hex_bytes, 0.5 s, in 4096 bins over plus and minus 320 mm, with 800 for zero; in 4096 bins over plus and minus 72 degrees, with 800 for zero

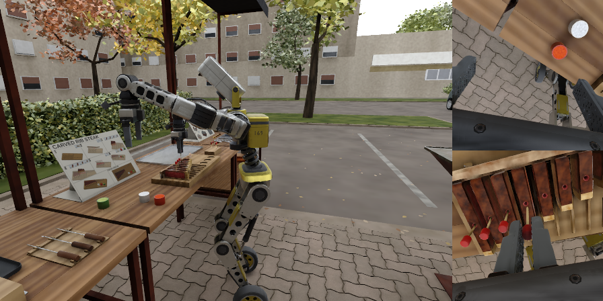R -266 359 1359, 0 100 0, 29 0 96, 11. L -350 195 907, 0 100 0, -4 0 100, 110. Base. Camera 518, 0 26 97, 100 1 0

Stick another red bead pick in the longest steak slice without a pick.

7F77F589081083F800EE9800800800800800800000800800800
